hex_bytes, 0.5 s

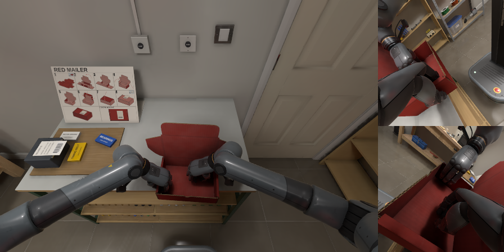R 40 699 291, 1 100 0, -100 1 7, 11, tips 17 33 122, 25 60 123, 6 60 123, -14 62 121. L -119 684 249, -8 100 0, -99 -8 7, 4, tips 16 -37 123, 24 -57 123, 6 -58 123, -14 -58 119. Base. Head 0 50. Camera 1517, 0 76 65, 100 0 0

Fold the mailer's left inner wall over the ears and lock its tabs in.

7F98027AA800800800E237F87B381780283480E80082580D7FE81F80080481D7FB8A47FA7F4FFB7F38468258047C981C8007E680A800800800800800800800800
